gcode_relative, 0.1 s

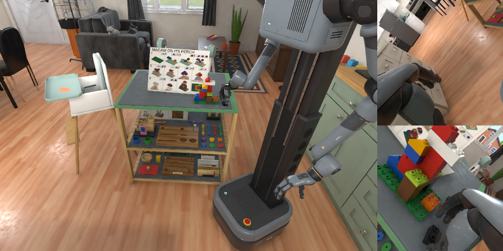R 62 -383 846, 0 -1 -100, -21 -98 1, 49, tips 17 14 123, 27 80 125, 6 80 125, -13 40 66. L 112 261 684, 20 14 -97, -85 52 -9, 96, tips 17 13 122, 29 -106 123, 6 -107 125, -18 -107 121. Base. Camera 822 603 1520, -37 -72 -59, -90 44 2

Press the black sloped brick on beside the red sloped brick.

T1 G91 G1 X-0.4 Y0.1 Z-6.1 A0.0 B0.0 C0.0 S41.1
T1 M100 (thumb) 0.1 1.2 0.0
T1 M100 (index) -0.1 -1.1 0.0
T1 M100 (middle) 0.0 -1.2 0.0
